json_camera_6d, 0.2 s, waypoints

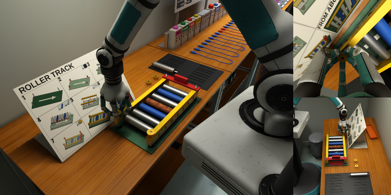R -115 58 852, 1 78 63, 60 50 -63, 24, tips 0 -19 147, 19 -7 147, 13 17 146, -10 16 147, -18 -6 146. Base. Camera 662, -1 -78 -63
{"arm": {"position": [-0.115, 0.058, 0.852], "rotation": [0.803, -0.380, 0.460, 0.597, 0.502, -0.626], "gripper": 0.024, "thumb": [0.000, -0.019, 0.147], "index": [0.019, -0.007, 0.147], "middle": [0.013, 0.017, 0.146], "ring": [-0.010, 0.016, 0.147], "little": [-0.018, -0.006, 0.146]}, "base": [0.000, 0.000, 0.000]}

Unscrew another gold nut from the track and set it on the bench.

{"arm": {"position": [-0.115, 0.052, 0.846], "rotation": [0.690, -0.460, 0.559, 0.724, 0.429, -0.541], "gripper": 0.009, "thumb": [0.000, -0.008, 0.141], "index": [0.002, -0.002, 0.138], "middle": [0.004, 0.004, 0.139], "ring": [-0.001, 0.003, 0.138], "little": [-0.005, 0.001, 0.138]}, "base": [0.000, 0.000, 0.000]}
